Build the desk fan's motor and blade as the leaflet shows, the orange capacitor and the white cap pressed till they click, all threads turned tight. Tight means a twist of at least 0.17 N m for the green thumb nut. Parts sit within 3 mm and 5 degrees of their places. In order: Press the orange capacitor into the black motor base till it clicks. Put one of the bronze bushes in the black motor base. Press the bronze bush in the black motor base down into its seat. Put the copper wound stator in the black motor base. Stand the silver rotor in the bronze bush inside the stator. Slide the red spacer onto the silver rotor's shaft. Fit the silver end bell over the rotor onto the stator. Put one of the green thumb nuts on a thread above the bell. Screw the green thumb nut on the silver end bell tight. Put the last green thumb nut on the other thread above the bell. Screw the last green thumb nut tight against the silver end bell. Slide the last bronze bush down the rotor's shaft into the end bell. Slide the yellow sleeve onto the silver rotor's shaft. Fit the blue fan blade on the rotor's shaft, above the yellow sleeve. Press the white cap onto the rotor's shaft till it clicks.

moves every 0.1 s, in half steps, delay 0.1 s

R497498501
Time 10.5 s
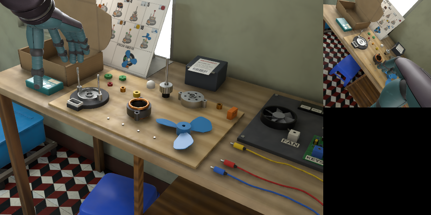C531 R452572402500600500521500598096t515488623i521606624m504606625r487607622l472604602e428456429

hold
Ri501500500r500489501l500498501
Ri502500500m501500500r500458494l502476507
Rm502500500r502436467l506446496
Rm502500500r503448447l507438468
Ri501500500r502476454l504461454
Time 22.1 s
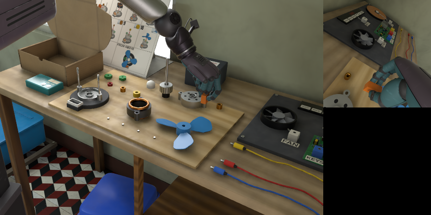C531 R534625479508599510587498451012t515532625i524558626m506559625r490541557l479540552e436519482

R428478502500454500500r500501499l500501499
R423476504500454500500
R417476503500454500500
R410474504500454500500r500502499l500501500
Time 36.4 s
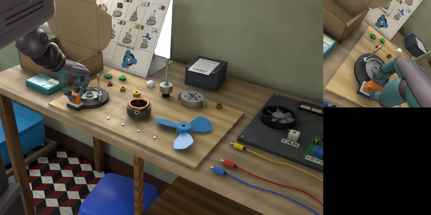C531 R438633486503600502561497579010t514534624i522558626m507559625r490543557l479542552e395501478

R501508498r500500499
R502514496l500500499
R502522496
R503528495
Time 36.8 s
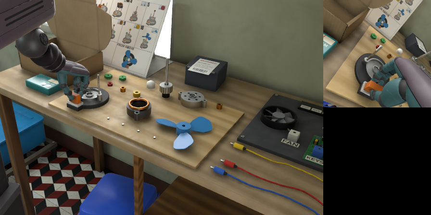C531 R438634486503600502561496579009t514534624i523558626m504559624r490543556l478542551e395502478

R503532495
R503534495
hold
R502528496
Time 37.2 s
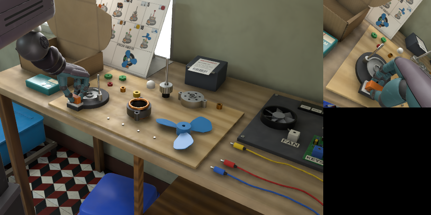C531 R438635486504600503561496579009t514534624i523558626m504559624r490543556l478542551e395504478

R502520496
R502510496
R502502496
R504494497
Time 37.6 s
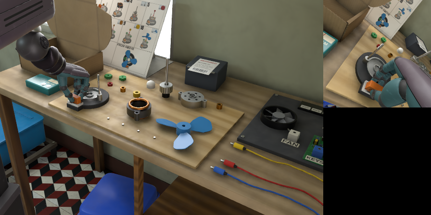C531 R438635486503600502561496579009t514534624i523558626m504559624r490543556l478542551e395503479

R504494497
hold
hold
hold
Rt504526490i498486495m501488495
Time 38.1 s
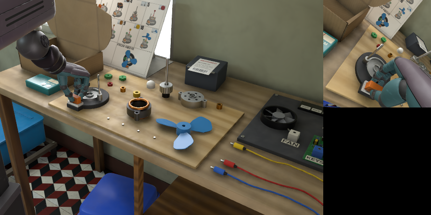C531 R438634486503600502561497579010t514534624i524558626m504559625r490543556l478542551e395502479

Rt499500500i500499500m500499500
R501496498t500498500i500502500m500502500
R501496498t500496500i499504500m499504500
Rt500491499i500511499m500511499r500499502l500499501
Rt501485499i500516499m501516500r500499504l501497503
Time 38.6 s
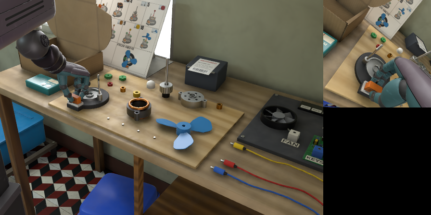C531 R438634486503600502561497579020t514529624i523563626m504564625r490542556l478542551e395502479

Rt501489500i500512500m502510500l500498505
Rt501495500i500506500r500499506l500499503
Rl500500502
Rr500499505l500500502
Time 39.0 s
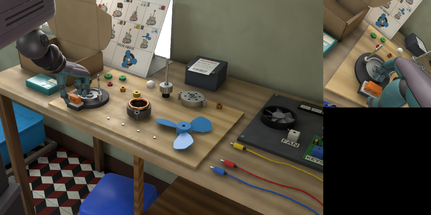C531 R438634486503600502561497579041t515519624i523574625m506574625r490541563l478539555e395502479

R501494498t500501500r500500502
R501482498r500500502e493484497
R504460500l500500502e495464496
R507432503e501434494
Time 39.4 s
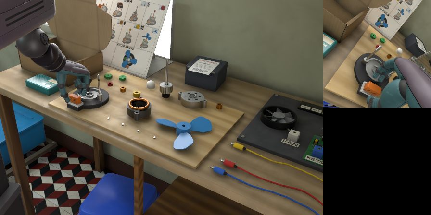C531 R438630486503600502561497579040t515520624i523574625m506574625r490541566l478539558e394499478

R517414510e514414493
R532408521l501500501e523402493
R551416537500492500500l501500501e554412499
R568434554499478502500e589426508
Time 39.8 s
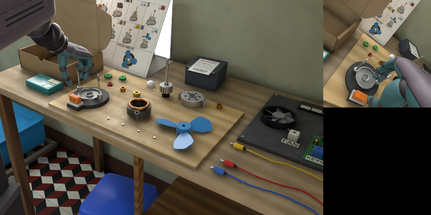C531 R442617490503600502560497580040t515520624i523574625m506574625r490541566l479539559e398484477

R585456568499468502500e621448515
R596478578498464504500e634470516
R602500580501462503500
R598522574501462503500
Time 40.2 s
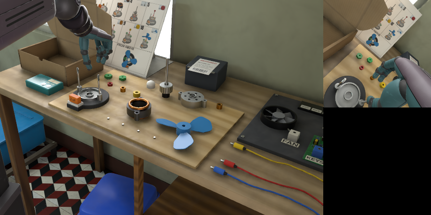C531 R457612503502600501543498590040t515520624i523574625m506574625r490541566l479539559e419478480

R587544565501468503500
R569566552499480502500
R548582538
R529594522
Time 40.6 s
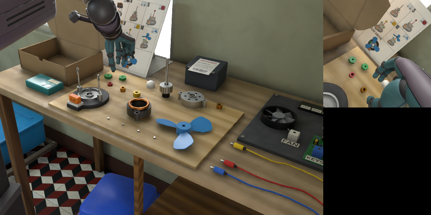C531 R471624514500600501530499596040t515520624i523574625m506574625r490541566l479539559e437487482

R515586511
R505568503
R502542501
R501522498
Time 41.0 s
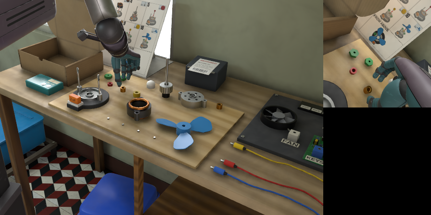C531 R472635515500600501530499595040t515520624i523574625m506574625r490541566l479539559e440500483

hold
hold
hold
R499508497t500504500i500495500m501495500
R499520497503498499500
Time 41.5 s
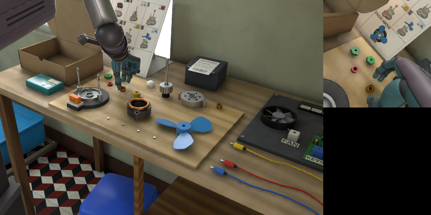C531 R472636515500600501530499595040t515520624i523574625m506574625r490541566l479539559e440501483

R499526497t500504500i500495500m500495500
R501524498t500504500i500495500m500495500
Ri500495500m500495500
Rt500503500i500495500m500495500
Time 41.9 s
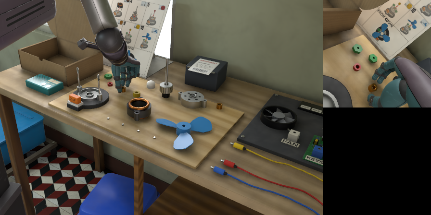C531 R472640515501600502529498596028t515525624i523568625m506567625r490541566l479539559e440505483

Rt500504500i500495500m500495500
Ri500495500m500495500
Rt500504500i500495500m500495500
Rt500504500i500495500m500495500
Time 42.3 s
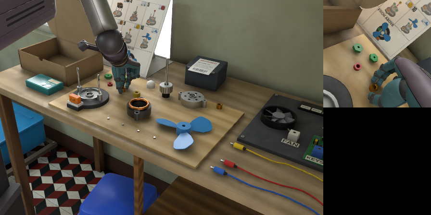C531 R472640515501600502529498596018t515528624i523561626m506561625r490541566l479539559e440506483

Rt500504500i500495500m500495500
Rt500504500i500494500m500495500
Rt500501500i500499500m500499500
Rt500506499i500498499m500498499
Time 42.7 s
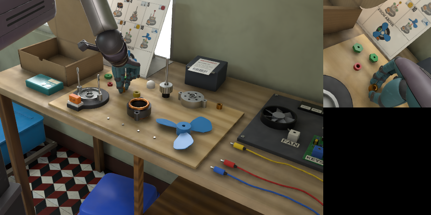C531 R472640515501600502529498596011t515530625i524556626m506557626r490541566l479539559e440506483

Rt501510497i499497498m500497498r500500497l500500498
Rt501513496i499495498m499495497
R501494498t501511496l501500497
R501482498t501512497i499492498m499493497r499500497
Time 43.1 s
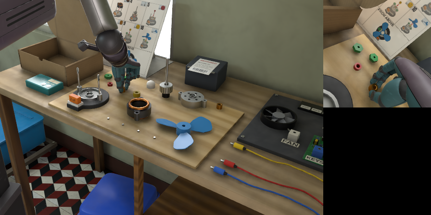C531 R472640515501600502529498596009t515533624i524557626m506557625r491541563l479539558e440506483

R495462496t501511497l501501498e488466501
R488438492m500494498r500500497l500500498e482442500
R477424487500496500500e478430499
R468424479500488500500i498493497r500501497l500500498e485428495
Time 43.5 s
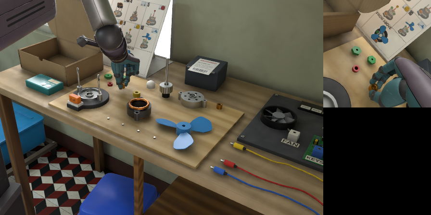C531 R471633514501600502529498596008t515533624i525556626m506556625r490540561l479540555e437497483

R454432470500476500500e485432493
R441434461500466500500e477436492
R430438456499460502500r500501498l500501498
R425444452499458502500
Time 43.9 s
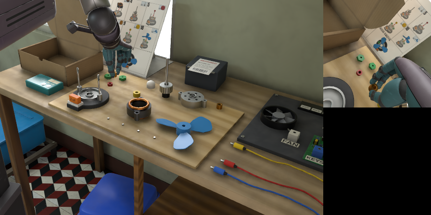C531 R463621509501600502515497599008t515532624i524556626m506555625r490541558l479540553e433486482

R431460454499460502500
R441484461500464500500r499501499l500501499
R454516470500474500500
R464552477
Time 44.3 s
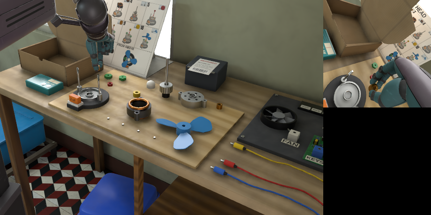C531 R451616502500600502492498600008t515532624i524556626m506555625r490542557l478541551e430482481

R474574484499494502500
R484580488
R494570493
R498552495
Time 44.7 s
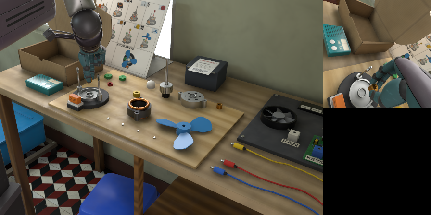C531 R447627500500600502488498599008t515532624i524556626m506555625r489543556l478542551e430495483

R501532498e496540503
hold
R501506498
R501500498
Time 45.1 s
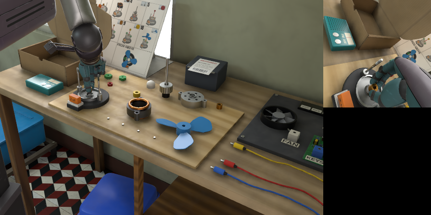C531 R447633500500600502488498599008t515532624i524556626m506555625r489543556l478542551e429499484

hold
hold
R502500496504500502500
R502500496505500503500
R503504495505500503500
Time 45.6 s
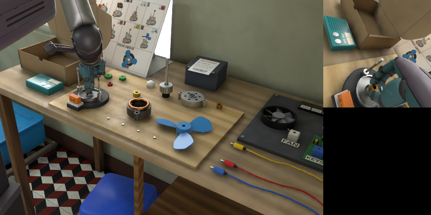C531 R447633499499600504488496599008t515532624i524556626m506555625r489543556l478542551e430500484

R502508496
R501510498
R501508498
R501504498
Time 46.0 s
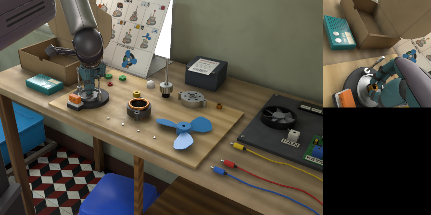C531 R447635499498600504488495599008t515532624i524556626m506555625r489543556l478542551e430502484

R501502498
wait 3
Rt501506499i499496499m500498499
Rt501500500i500499500m500499500
R501498498t500498500i500502500m500502500
Rt500496500i500504500m500504500
Rt500492499i500512499m500512499r500499502l500499501
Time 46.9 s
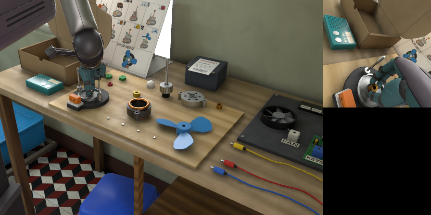C531 R447635499498600504488495599013t515530624i524558626m506557625r489543556l478542551e430502484

Rt500492500i499512500m500513500r500499504l500500503
Rt500498500i499508500m500508500l500499503
Ri499502500r501497504l501497504
R501494498i500499500r500499505l501498505
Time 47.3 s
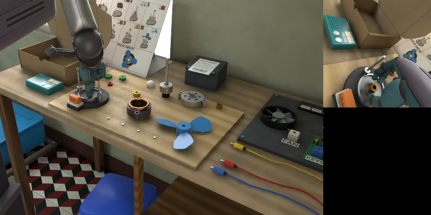C531 R447635499498600504488495599029t515525624i523569625m506568625r490540561l478539555e430502484

R501482498503500499500r500499505
R501472498504500500500
R500466500509500500500r500500502l501500502
R499472506511500501500
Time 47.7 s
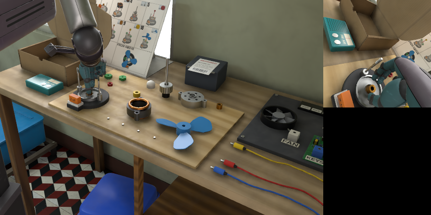C531 R447631500499600508488492599027t515526624i524568626m506568625r490540566l479539559e430499484

R498484514515500500500
R497494521513500500500
R496504522
R497510516
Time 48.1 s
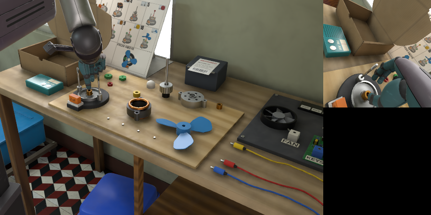C531 R446630503499599514488486598027t515526624i524568626m506568625r490540566l479539560e430500484

R498516508
R499520502
R501524498
R501528498
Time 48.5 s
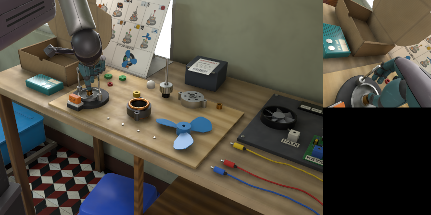C531 R446633504499599514488486598025t514528624i524568626m506568625r490540566l479539560e430502484

R501536498
R501534498t501496501
R501534498
Rt501494502
